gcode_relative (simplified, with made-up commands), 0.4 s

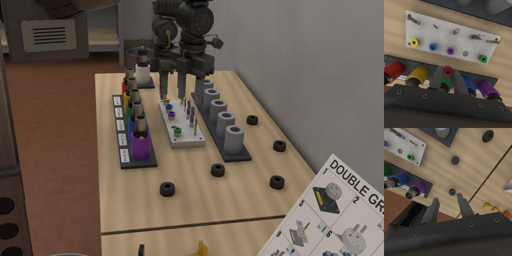R 380 -226 262, 0 0 -100, 49 -87 0, 43. L 429 97 144, 1 0 -100, -20 -98 0, 24. Base. Camera -64 -1193 738, 38 80 -47, 92 -40 6

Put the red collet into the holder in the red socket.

T2 G91 G1 X-25.4 Y95.1 Z31.4 A0.0 B0.0 C0.0 S0.2
